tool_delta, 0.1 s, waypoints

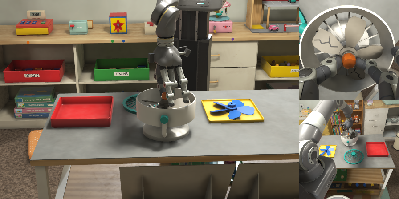R 56 588 1509, 2 100 -5, 42 -5 -90, 25, tips 0 -26 176, 30 94 176, 0 23 178, -30 99 175. Base. Camera 747, 0 38 93, 100 1 0

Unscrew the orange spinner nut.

R499500500500503452486t500513495i500500500m500480492r500500500 B501500500
